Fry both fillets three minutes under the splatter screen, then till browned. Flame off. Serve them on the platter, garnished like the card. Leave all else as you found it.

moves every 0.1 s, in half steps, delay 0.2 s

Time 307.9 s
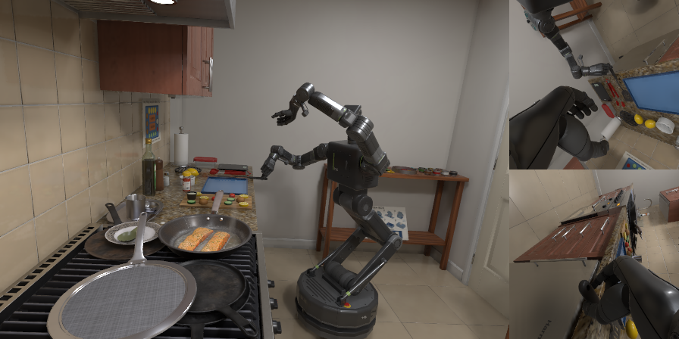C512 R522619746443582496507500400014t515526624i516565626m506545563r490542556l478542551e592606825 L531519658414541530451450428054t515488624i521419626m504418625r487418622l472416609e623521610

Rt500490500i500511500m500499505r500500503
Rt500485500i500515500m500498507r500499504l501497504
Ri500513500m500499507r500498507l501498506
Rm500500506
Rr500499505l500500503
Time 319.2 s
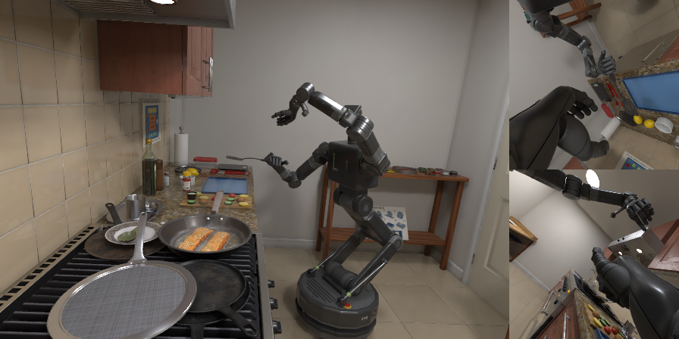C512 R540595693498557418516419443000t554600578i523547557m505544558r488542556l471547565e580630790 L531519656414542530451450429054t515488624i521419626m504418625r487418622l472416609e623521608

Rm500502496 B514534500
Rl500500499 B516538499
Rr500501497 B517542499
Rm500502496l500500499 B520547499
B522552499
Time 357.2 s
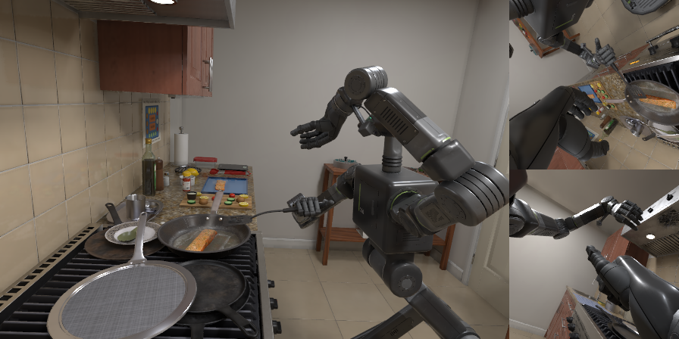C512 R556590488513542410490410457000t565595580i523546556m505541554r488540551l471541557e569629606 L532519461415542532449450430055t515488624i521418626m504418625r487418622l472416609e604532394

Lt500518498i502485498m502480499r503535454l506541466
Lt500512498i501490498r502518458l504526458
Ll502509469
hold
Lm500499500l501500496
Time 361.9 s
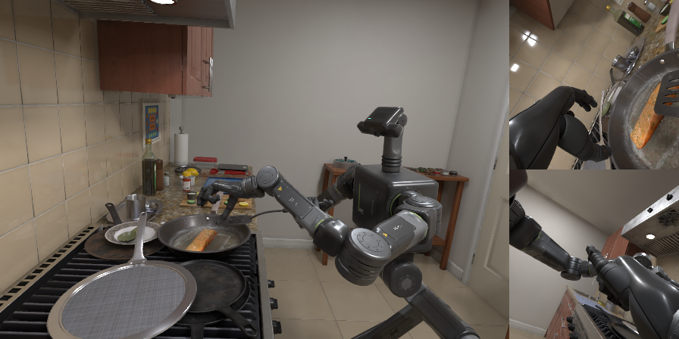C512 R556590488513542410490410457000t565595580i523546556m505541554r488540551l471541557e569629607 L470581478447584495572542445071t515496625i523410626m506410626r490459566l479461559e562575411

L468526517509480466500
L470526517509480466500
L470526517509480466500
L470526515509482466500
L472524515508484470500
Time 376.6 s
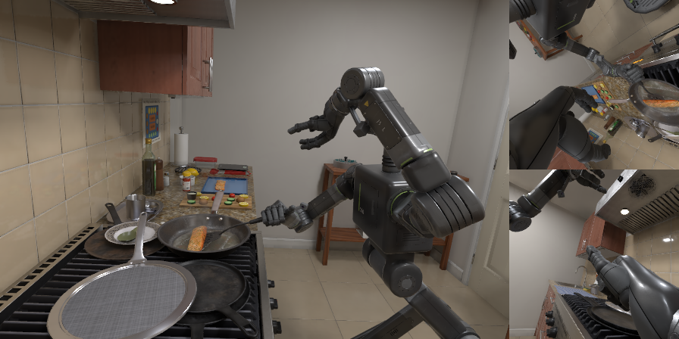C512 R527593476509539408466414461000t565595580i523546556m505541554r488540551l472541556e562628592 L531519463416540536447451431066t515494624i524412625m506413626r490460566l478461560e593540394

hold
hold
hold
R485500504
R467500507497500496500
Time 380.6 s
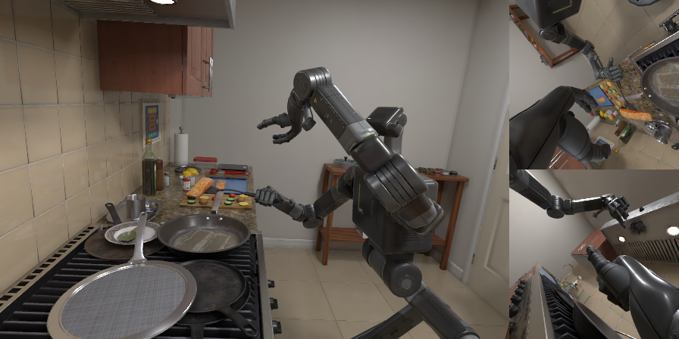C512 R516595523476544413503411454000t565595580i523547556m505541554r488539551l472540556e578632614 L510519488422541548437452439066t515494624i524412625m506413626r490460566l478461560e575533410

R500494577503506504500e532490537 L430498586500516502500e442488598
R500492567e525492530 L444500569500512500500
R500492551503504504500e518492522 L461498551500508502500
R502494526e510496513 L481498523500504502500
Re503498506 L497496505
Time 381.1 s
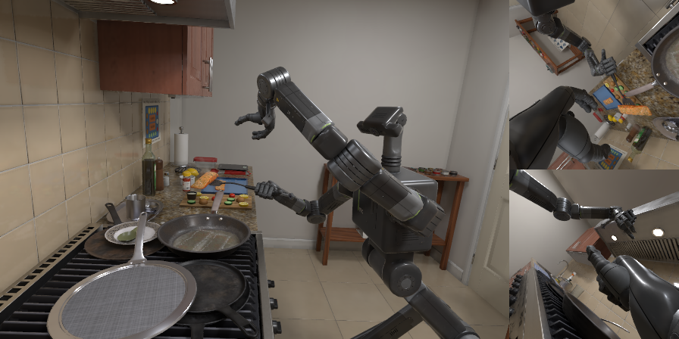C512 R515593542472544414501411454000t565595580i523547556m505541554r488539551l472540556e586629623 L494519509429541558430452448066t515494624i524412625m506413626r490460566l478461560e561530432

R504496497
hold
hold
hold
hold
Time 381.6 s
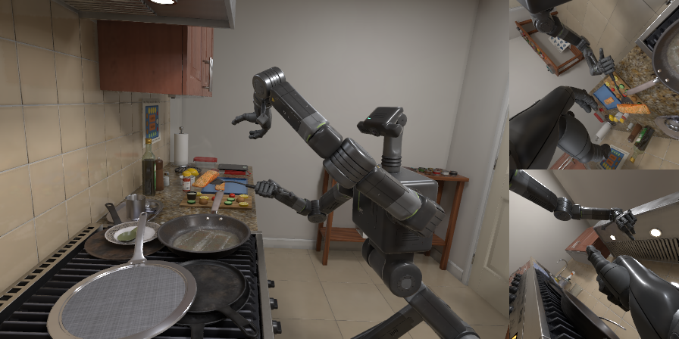C512 R515593544471544415501411454000t565595580i523547556m505541554r488539551l472540556e588629625 L493519511430540559429451449066t515494624i524412625m506413626r490460566l478461560e559529437

L505496495
L505496493
hold
hold
hold
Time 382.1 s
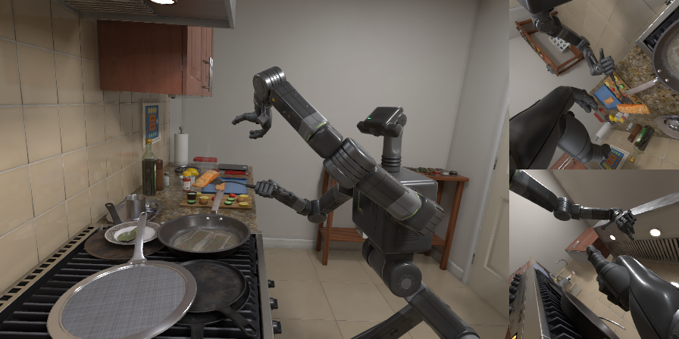C512 R515593544471544415501411454000t565595580i523547556m505541554r488539551l472540556e588629625 L493519511430540559429451449066t515494624i524412625m506413626r490460566l478461560e559529436

B500499500
B498496501
B496491502
B493484504
B491478505
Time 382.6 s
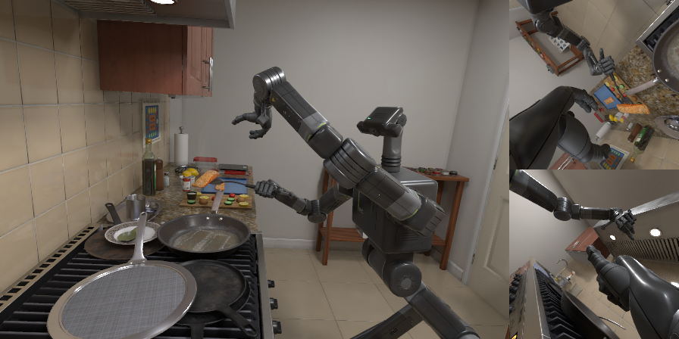C512 R515593544471544415501411454000t565595580i523547556m505541554r488539551l472540556e588629625 L493519511430540559429451449066t515494624i524412625m506413626r490460566l478461560e559529437

B488472507
B486467508
B484461510
B482457510
B480452511
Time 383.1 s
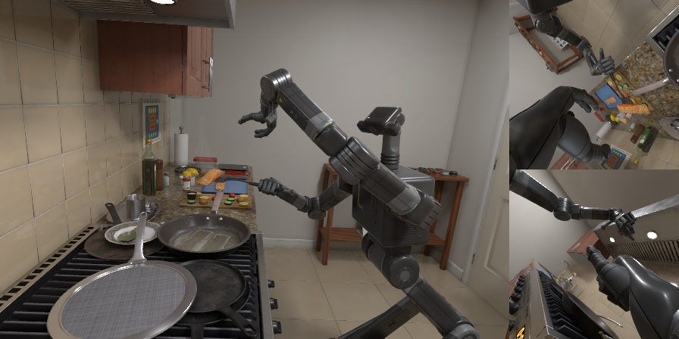C512 R519593555473544414502411454000t565595580i523547556m505541554r488539551l472540556e590629636 L498519521428540557431451447066t515494624i524412625m506413626r490460566l478461560e565529448

B479448512
B477443514
B475440515
B474437516
B473434516
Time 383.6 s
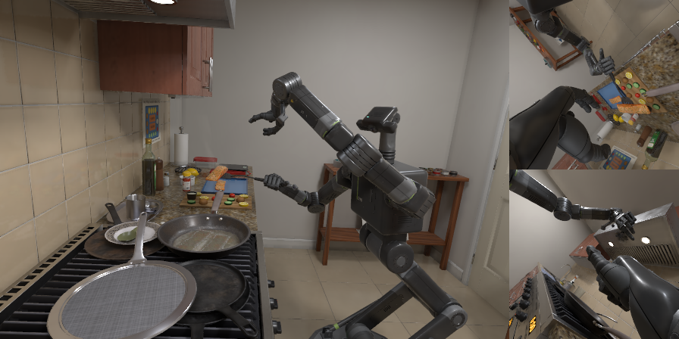C512 R526593577477544413504411454000t565595580i523547556m505541554r488539551l472540556e593629660 L507519543426540554433451444066t515494624i524412625m506413626r490460566l478461560e576529471

B473432516
B472430517
B471428517
B471428517
B470428517
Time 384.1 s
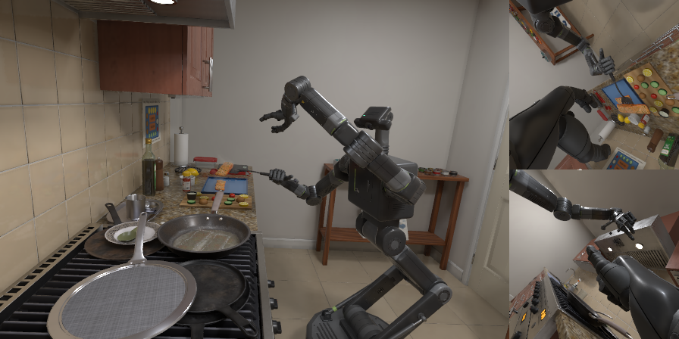C512 R534593607482544412507411454000t565595580i523547556m505541554r488539551l472540556e596629693 L517519571423540549436451440066t515494624i524412625m506413626r490460566l478461560e590529503

B471429518
B471429518
B472431517
B472432516
B473434515
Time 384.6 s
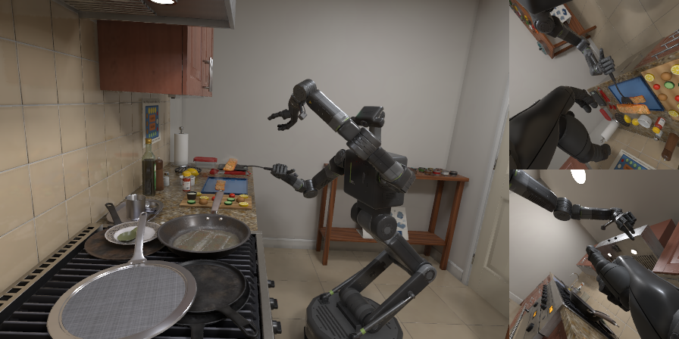C512 R541593639488544411509411455000t565595580i523547556m505541554r488539551l472540556e597629729 L526519603420540544440451437066t515494624i524412625m506413626r490460566l478461560e603529538

B474436515
B476441514
B478445514
B479448513
B480452512
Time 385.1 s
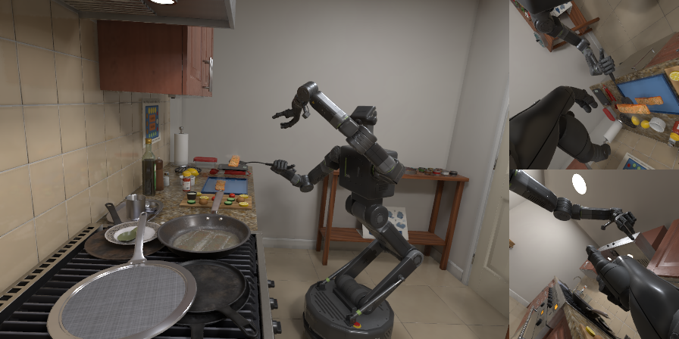C512 R545593668492544410512411456000t565595580i523547556m505541554r488539551l472540556e596629761 L532519631418540540444451434066t515494624i524412625m506413626r490460566l478461560e613529571

B482458510
B484463509
B487468508
B489473506
B492479505
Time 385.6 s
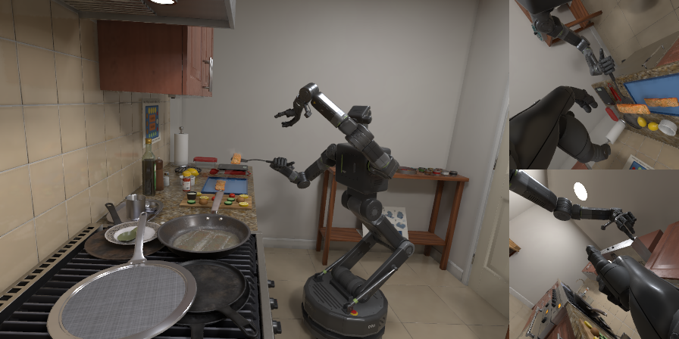C512 R547593688496544410513411456000t565595580i523547556m505541554r488539551l472540556e595629783 L535519650416540537446451431066t515494624i524412625m506413626r490460566l478461560e619529595

B494485504
B496492502
hold
hold
hold
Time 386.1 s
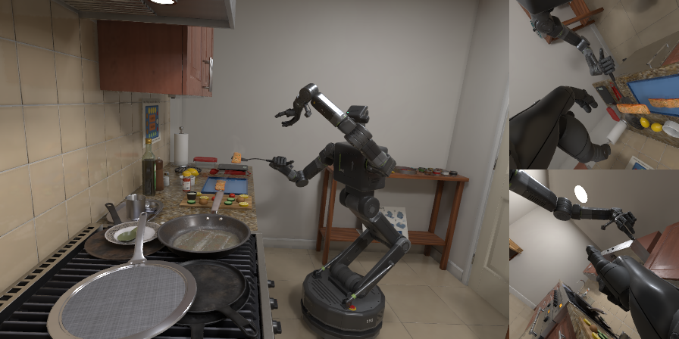C512 R548593695497544410514411456000t565595580i523547556m505541554r488539551l472540556e593629793 L536519657416540536447451431066t515494624i524412625m506413626r490460566l478461560e621529605

hold
hold
hold
hold
hold
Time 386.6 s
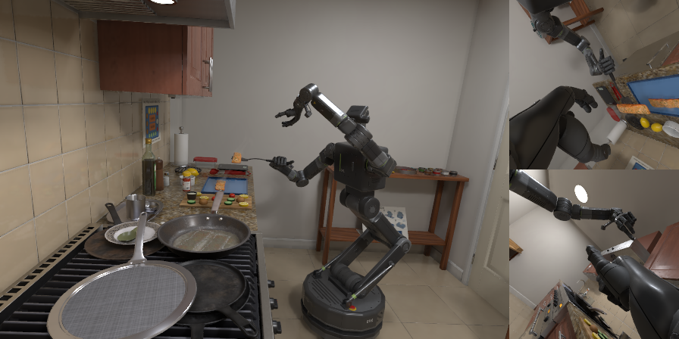C512 R548593695497544410514411456000t565595580i523547556m505541554r488539551l472540556e594629793 L536519657416540536447451431066t515494624i524412625m506413626r490460566l478461560e621529605

R497512470500502502500
R491530443500506500500
R488542421502508498500
R485544417502508498500
R487544417502508498500 L504498499
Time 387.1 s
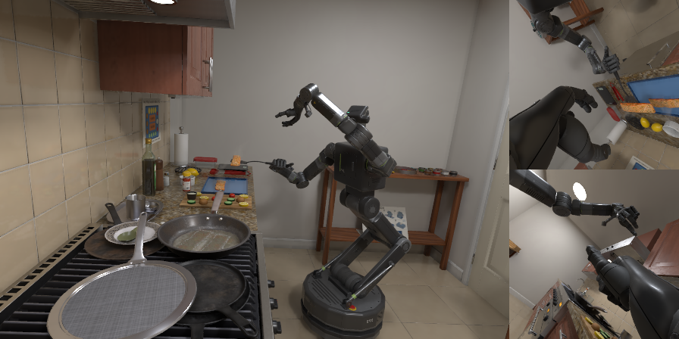C512 R546597688496543410512411456000t565595580i523547556m505541554r488539551l472540556e593631790 L536519657416540536447451431066t515494624i524412625m506413626r490460566l478461560e621529605

R488546421499508496500
R490544439499508496500e503518455
R493542455499506496500r500502497e507514467
R496536474501504496500
R500532486501502496500
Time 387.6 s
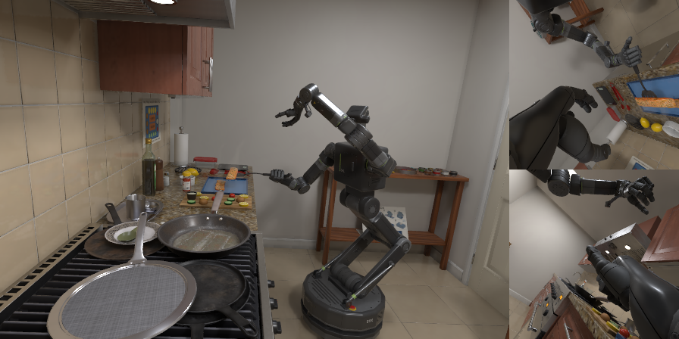C512 R542609670493543410503410456000t565595580i523547556m505541554r488539551l472540556e592636776 L536519656416540536447451431066t515494624i524412625m506413626r490460566l478461560e621529605

R501518496
hold
hold
hold
R502498502
R502496502500500502500
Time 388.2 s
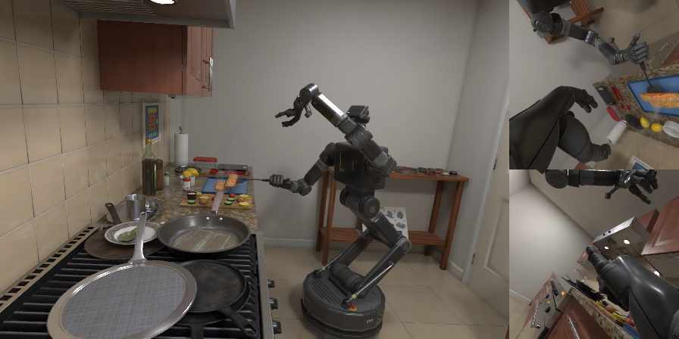C512 R542615667494543410499410457000t565595580i523547556m505541554r488539550l472540555e595638772 L536519657416540536447451431066t515494624i524412625m506413626r490460566l478461560e621529605

R504482512501496494500
R505464521499490482500
R505448530500486474500
R501440532499484468500
R490426524499488466500
R480414513498494464500e450456520
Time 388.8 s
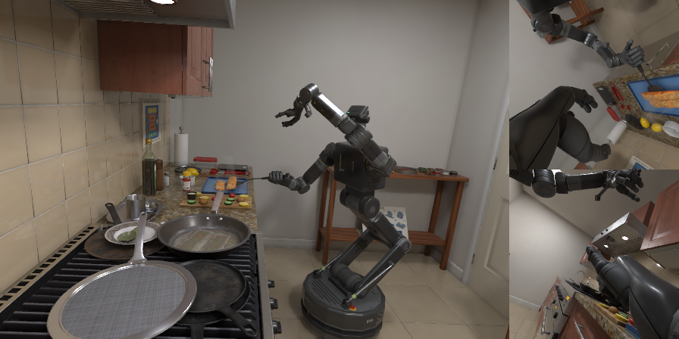C512 R543608671506542410488410457000t565595580i523547556m505541554r488539550l472540555e592636775 L536519657416540536447451431066t515494624i524412625m506413626r490460566l478461560e621529605

R472406502500498464500e444446517
R468408501500500464500e444442515
R462410500500500462500e447440508
R458414501500502462500e450440506
R474430500499502470500e465450508
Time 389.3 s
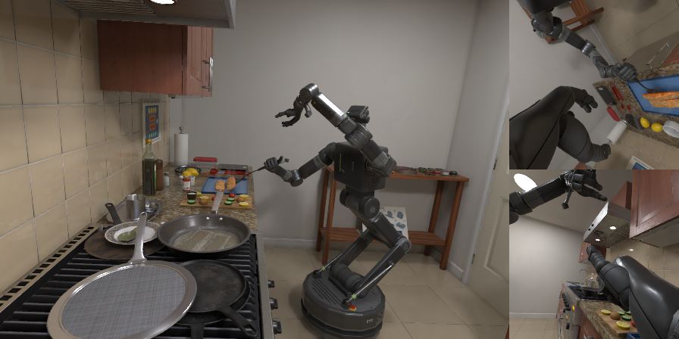C512 R537587674523536410462418458000t565595580i523547556m505541554r488539550l472540555e581625780 L536519657416540536447451431066t515494624i524412625m506413626r490460566l478461560e621529605

R498452500499500478500e480466513
R520472499500500484500
R532480499500500488500
R538480498
R542476499500500498500
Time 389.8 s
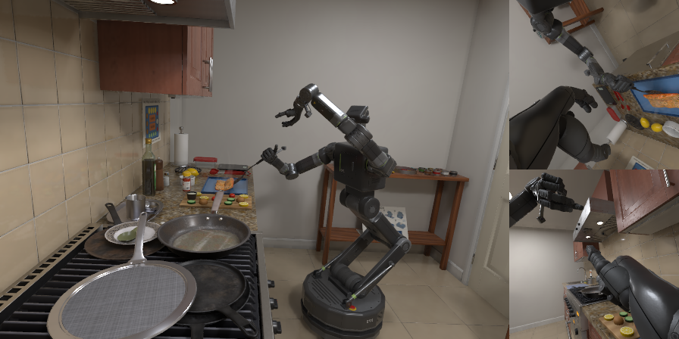C512 R535574674529530409446427458000t565595580i523547556m505541554r488539550l472540555e573614783 L536519657416540536447451431066t515494624i524412625m506413626r490460566l478461560e621529605

R546466499501500506500
R553458500500500516500
R547470515500502528500i500501499m500502500r500501500l500501500
R536494535502502536500
R511530559502504536500i500502499m500504498r500502497l500501498
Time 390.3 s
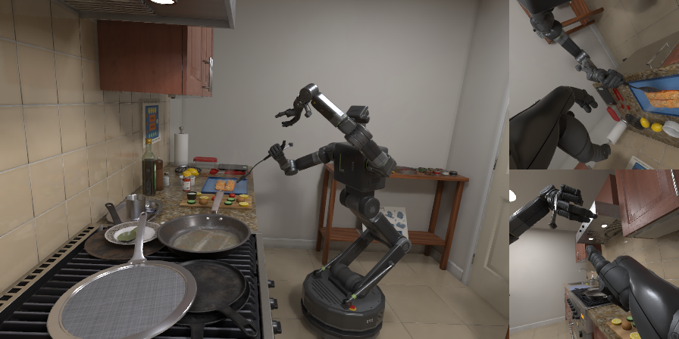C512 R545567674528532409449425458000t565595580i523547556m505541554r488539550l472540555e572609789 L536519657416540536447451431066t515494624i524412625m506413626r490460566l478461560e621529605

R493556574503504534500
R476576581503504530500e567562524
R470578580503504530500e565556516
R466580578502504528500e560550509
R463578577502504528500e551544504
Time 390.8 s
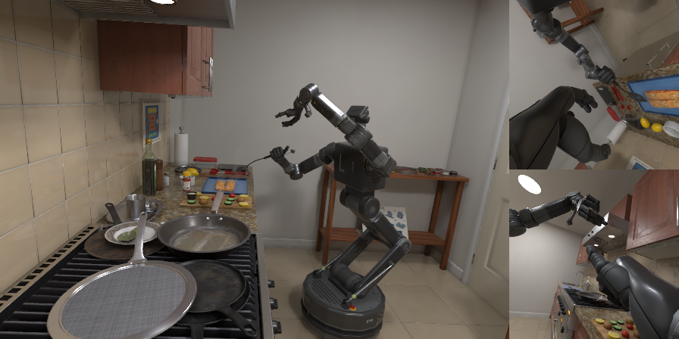C512 R545579689514539409470414458000t565595580i523546556m505541554r488539550l472540555e583617796 L536519657416540536447451431066t515494624i524412625m506413626r490460566l478461560e621529605

R461578575502504528500e542536499
R457578574502504528500e534528497
R453578574502504528500
R453576572504504526500
R459564563503504522500
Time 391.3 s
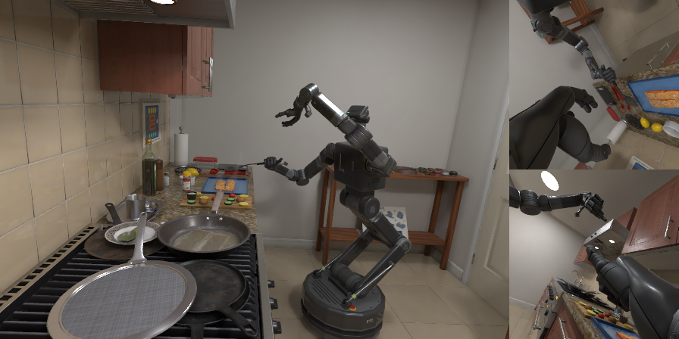C512 R534598708501542409489410458000t565595580i523546556m505541554r488539550l472540555e595627797 L536519657416540536447451431066t515494624i524412625m506413626r490460566l478461560e621529605

R467550550503504518500
R480528527502502512500
R492510511
hold
hold
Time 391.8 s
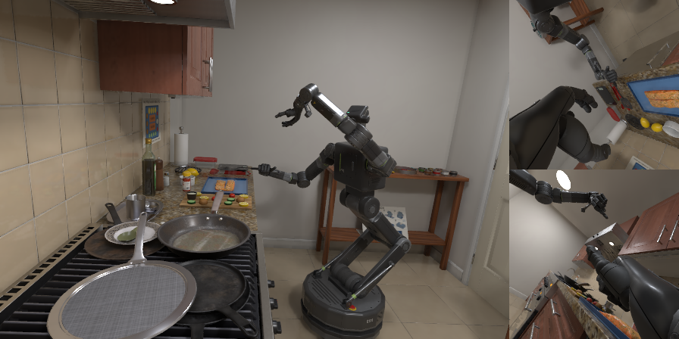C512 R525611721492543410501410457000t565595580i523546556m505541554r488539550l472540555e597630794 L536519657416540536447451431066t515494624i524412625m506413626r490460566l478461560e621529605

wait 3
R504496497
hold
hold
R502498498
hold
hold
R495536493499504506500
R486572488498508512500e508524472
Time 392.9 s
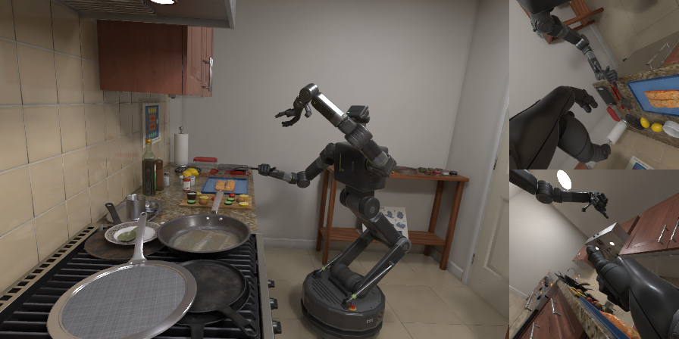C512 R525611720492543410501410456000t565595580i523546556m505541554r488539550l472540555e597630794 L536519657416540536447451431066t515494624i524412625m506413626r490460566l478461560e621529605

R484586486498508512500
R487568492500506510500
R493550495501502508500
R500538498
R502520500503500504500
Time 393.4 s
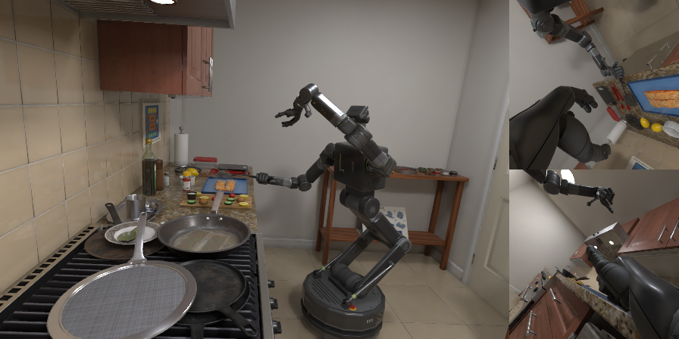C512 R522627718485541410505409458000t565595580i523546556m505541554r488539550l472540555e599635788 L536519657416540536447451431066t515494624i524412625m506413626r490460566l478461560e621529605

hold
hold
hold
Ri500501498m500503497l499500499
Ri500498508m500500511r500499511l500500507
Ri499507532m500509536r500507535l499511526
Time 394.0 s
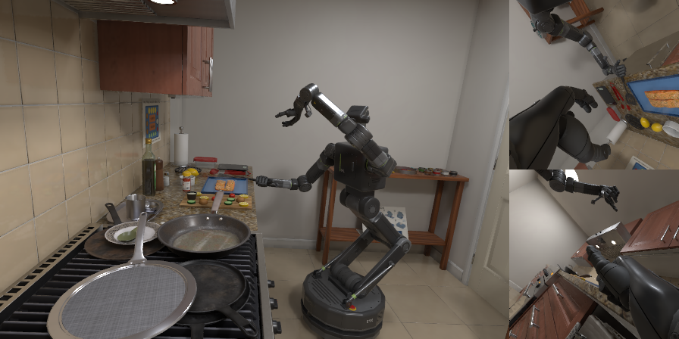C512 R521631718484542411507410457000t565595580i523546556m505541554r488539550l472540555e599636787 L536519657416540536447451431066t515494624i524412625m506413626r490460566l478461560e621529605

Ri500528546m500537554r499533552l497524531
Ri499535537m500542543r499537541l497525525
R502498498498500500500i500527516m500533520r498532519
Ri502512504m500515504r499514504l499509504
Ri501504501r500506501
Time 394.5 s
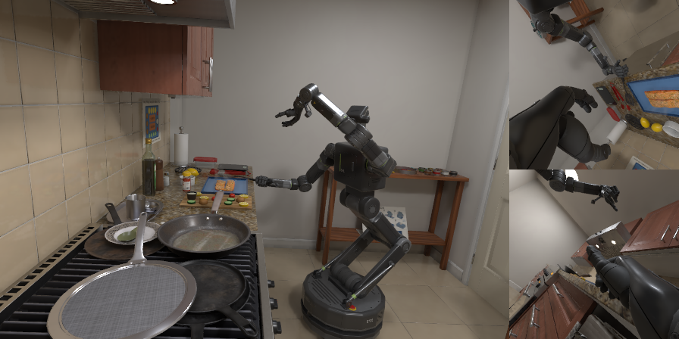C512 R521631718484542411507410456000t565595580i521568601m505569607r488563601l469559587e599636787 L536519657416540536447451431066t515494624i524412625m506413626r490460566l478461560e621529605

hold
Ri500501500
hold
hold
hold
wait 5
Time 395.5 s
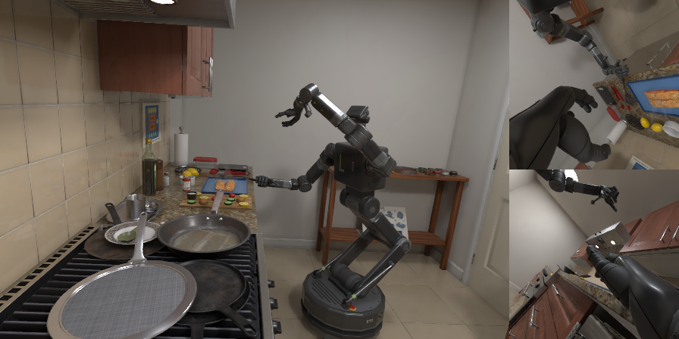C512 R521631718484541410507410457000t565595580i523580605m505584611r487578605l468568591e599636787 L536519657416540536447451431066t515494624i524412625m506413626r490460566l478461560e621529605

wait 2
R502496500
R505488505
R506480513
R509470521
R510464527
R514452536
R515442544e508478541
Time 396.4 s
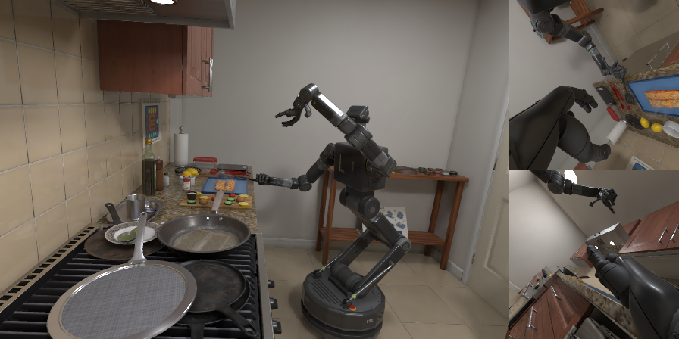C512 R522627721484541410507410457000t565595580i523580605m505584611r487578605l468568591e599635789 L536519657416540536447451431066t515494624i524412625m506413626r490460566l478461560e621529605

R514446540e506478540
R511458533
R507476517
hold
hold
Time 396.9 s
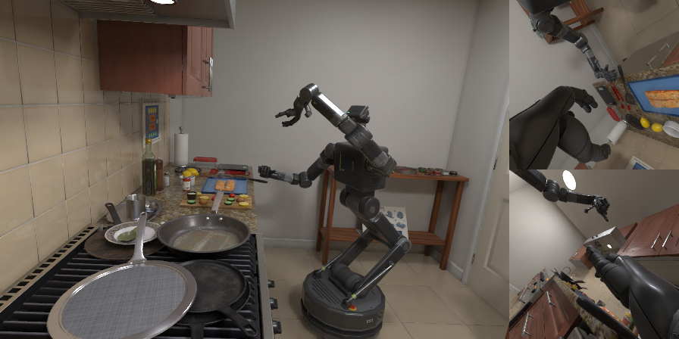C512 R525616731484541410507410457000t565595580i523580605m505584611r487578605l468568591e601631797 L536519657416540536447451431066t515494624i524412625m506413626r490460566l478461560e621529605

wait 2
Rt502498501i500501502
Rt511480513i498506511m500491497r500496499l500499500
Rt506449532i495515518m500473486r500482495l502491497
Rt479421541i494518515m501465472r502468480l506478486
Rt442416529i494514507m501473472r503468469l508474476
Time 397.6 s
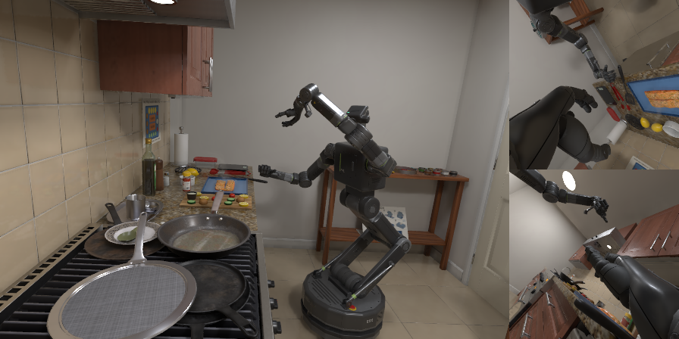C512 R525616731484541410507410457000t569590583i523583609m505582610r487577605l468568591e601631797 L536519657416540536447451431066t515494624i524412625m506413626r490460566l478461560e621529605

Rr503482472l512482476
Rt465470499i498504500m500497492r501494484l507494485
Rm500498494r500499493l502498492
Rr500499495l501500496
R504496499506502501500t499507501i500495501l500500497
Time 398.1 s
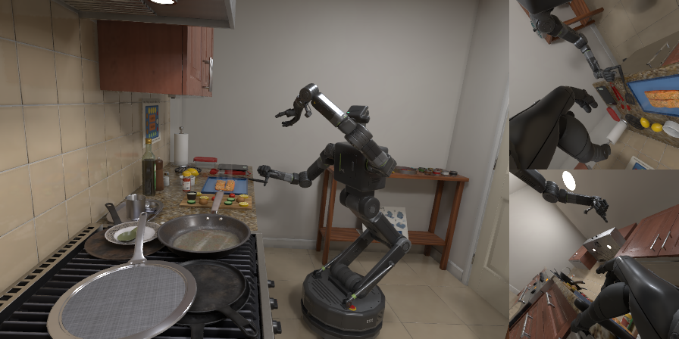C512 R525616731484541410507410457067t519493624i515604624m506545578r490541571l479539564e601631797 L536519657416540536447451431066t515494624i524412625m506413626r490460566l478461560e621529605

R502494500517508503500t500511501i500490501r500500498
R502490500527512506500t500512501i500489501
R500488498531514507500t500511500i500492499
R502488498534516509500t500511500i500492499
R500488498536516509500t500510500i500491500
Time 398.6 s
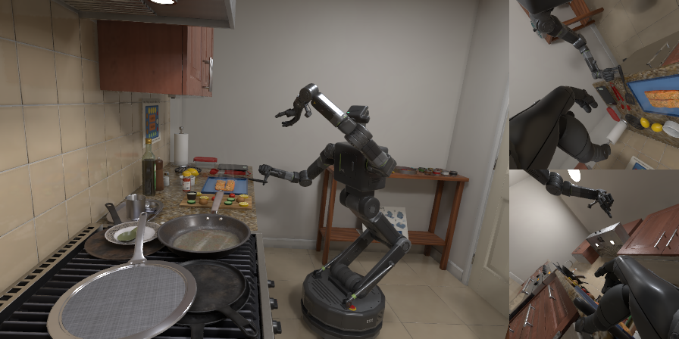C512 R525615731479549415506414449054t515499625i515593626m506544574r490540566l478539559e602629801 L536519657416540536447451431066t515494624i524412625m506413626r490460566l478461560e621529605

R500486498536516509500t501511500i501489500m500500499r500500499
R500488498536516509500t500499500i500499500m501500500r500500499e496444549
R502490498536516509500t500501500i500497500e493436548
R502490498536516509500t500499500i500501500m500500501r500500501
R499490496535516507500t500501500
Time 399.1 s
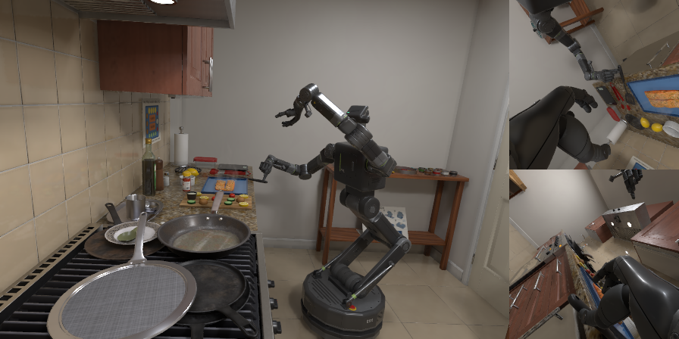C512 R523614732465570437503434425033t516513625i515580626m506544574r490540566l478539559e602618812 L536519657416540536447451431066t515494624i524412625m506413626r490460566l478461560e621529605

R499490496535516507500i500501500
R499490496536514509500
R499490496534514509500
R499492496534516509500
R499492496536516509500
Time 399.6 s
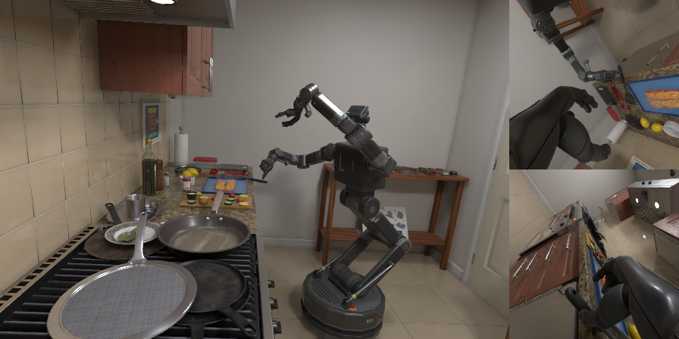C512 R522613732454582466495460409035t515512625i515581626m506544575r490540567l478539559e599601821 L536519657416540536447451431066t515494624i524412625m506413626r490460566l478461560e621529605

R500492498536516509500
R499492496536516509500
R499494496531514507500
R499492496527512506500
R500492498519510505500
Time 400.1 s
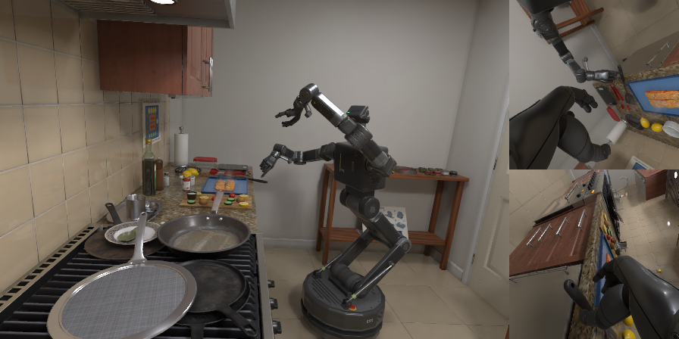C512 R521612733446584497485487402035t515512625i515581626m506544575r490540567l478539559e591596818 L536519657416540536447451431066t515494624i524412625m506413626r490460566l478461560e621529605

hold
hold
hold
hold
R501518496t500502500i500497500
R498538490500502500500t500508500i500492500
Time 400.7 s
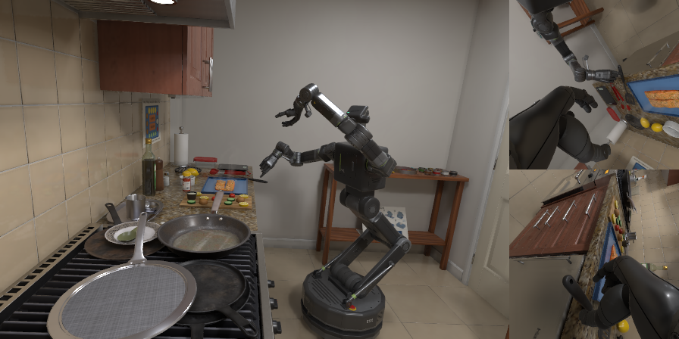C512 R521611733444582513478500402035t515512625i515581626m506544575r490540567l478539559e586597814 L536519657416540536447451431066t515494624i524412625m506413626r490460566l478461560e621529605

R498550488t500511500i500488500
R498542490500502500500t500511500i500488500
R501524494500502500500t500511500i500487500
Rt500511500i500494500
Rt499505500i500494500
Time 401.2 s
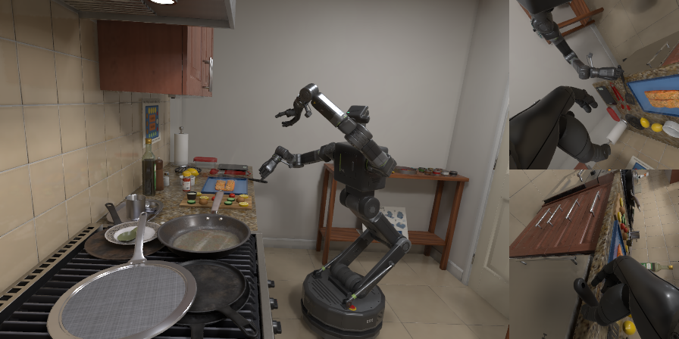C512 R520619732444582513477500403019t515522625i515570626m506544575r490540567l478539559e587601813 L536519657416540536447451431066t515494624i524412625m506413626r490460566l478461560e621529605

Rt500503498i501494498m500500499r500500499
Rt501507497i502488496m500500497r500500497l500500499
Rt501514496i502484495l501500497
Rt501516496i502486496m500500497r500500497
Rm500500497r500500497l501501497
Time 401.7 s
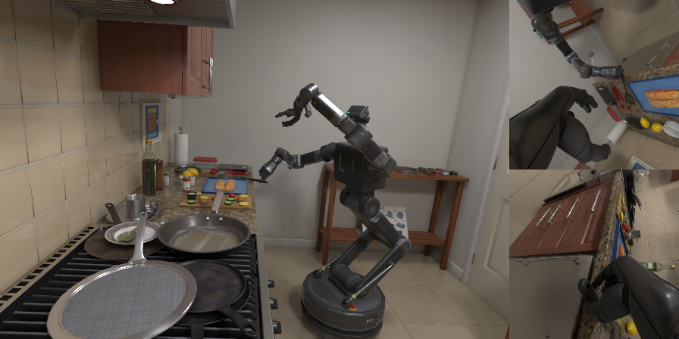C512 R520620731444582513476500403011t515527625i516563625m506544573r490540565l478539559e588602813 L536519657416540536447451431066t515494624i524412625m506413626r490460566l478461560e621529605

Rm500500497r500500497
Rm500500497r500500497l500500498
Rm500500497r500500497l500500498
hold
Rm500500497r500501497l500501498
hold
